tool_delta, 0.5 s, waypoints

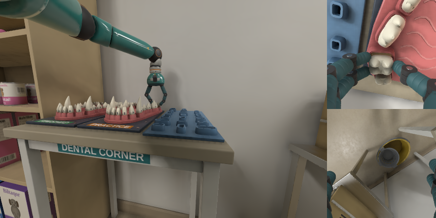R 293 -108 92, 0 100 0, -70 0 72, 126, tips 0 -75 146, 12 74 147, -12 74 147. L -36 49 576, 3 100 4, -100 3 3, 30, tips 0 24 146, 12 -23 147, -12 -23 147. Base. Head 46 8. Camera 88, 0 14 99, 100 0 0

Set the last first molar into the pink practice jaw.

R500500500 L500501505500500500485t500498499i500501500m500502499 B500500500
